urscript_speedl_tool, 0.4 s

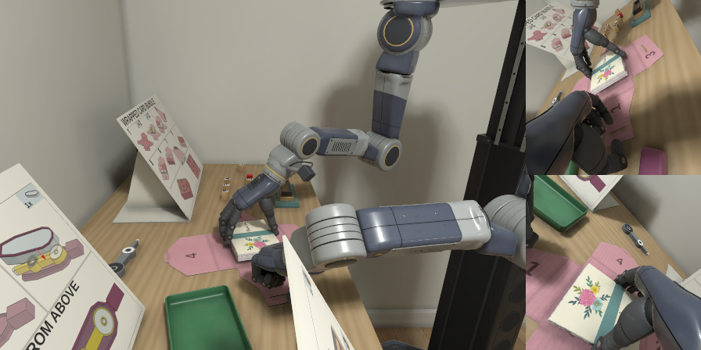R -18 402 696, 0 100 0, -95 0 -31, 96, tips 15 -11 123, 21 101 125, 4 101 126, -13 101 121, -28 97 106. L 43 417 516, -6 99 10, 47 11 -88, 14, tips 18 -26 106, 18 -67 108, 6 -44 75, -10 -40 66, -22 -39 59. Base. Camera 430, 1 35 94, 100 -2 0

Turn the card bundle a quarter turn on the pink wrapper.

speedl(in_tool([0.001, 0.000, 0.025, 0.00, 0.00, 0.00]), a=5) # right
rq_move(37) # right
set_thumb([-0.001, -0.014, 0.000]) # right
set_index([0.000, 0.007, 0.000]) # right
set_middle([0.000, 0.005, 0.003]) # right
set_ring([0.000, 0.000, 0.000]) # right
set_little([0.000, 0.000, 0.000]) # right
speedl(in_tool([0.000, 0.000, 0.000, 0.00, 0.00, 0.00]), a=5) # left
rq_move(217) # left
set_thumb([0.000, 0.000, 0.000]) # left
set_index([0.000, 0.000, 0.000]) # left
set_middle([0.000, 0.000, 0.000]) # left
set_ring([0.000, 0.000, 0.000]) # left
set_little([0.000, 0.000, 0.000]) # left
set_base([0.000, 0.000, 0.000])
